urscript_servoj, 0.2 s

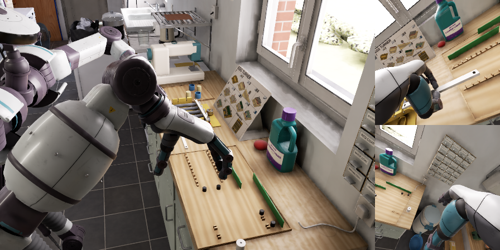R joints 97 73 -46 112 78 -94 34, 621 -423 478, 0 0 -100, 100 0 0, 119, tips 21 -14 152, 30 130 154, 6 130 155. L joints 114 67 -119 124 40 -64 90, 619 324 81, -1 0 -100, -96 -28 1, 0, tips 24 -43 132, 27 -72 136, 9 -56 78. Torso joints 522. Base. Camera 587 -962 922, 4 85 -52, 100 -4 1
servoj([1.7002, 1.2660, -0.8007, 1.9479, 1.3658, -1.6366, 0.5878]) # right
rq_move(0) # right
set_thumb([0.021, -0.014, 0.152]) # right
set_index([0.030, 0.130, 0.154]) # right
set_middle([0.006, 0.130, 0.155]) # right
servoj([1.9925, 1.1776, -2.0841, 2.1634, 0.6940, -1.1243, 1.5632]) # left
rq_move(254) # left
set_thumb([0.024, -0.043, 0.132]) # left
set_index([0.027, -0.072, 0.136]) # left
set_middle([0.009, -0.056, 0.078]) # left
set_torso([0.522])
set_base([0.000, 0.000, 0.0000])

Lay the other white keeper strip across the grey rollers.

servoj([1.7008, 1.2655, -0.8012, 1.9476, 1.3649, -1.6377, 0.5873]) # right
set_thumb([0.021, -0.013, 0.152]) # right
servoj([2.0235, 1.2893, -2.1031, 2.1496, 0.7133, -1.0607, 1.4501]) # left
set_thumb([0.026, -0.057, 0.126]) # left
set_index([0.029, -0.058, 0.128]) # left
set_base([0.000, 0.000, 0.0001])
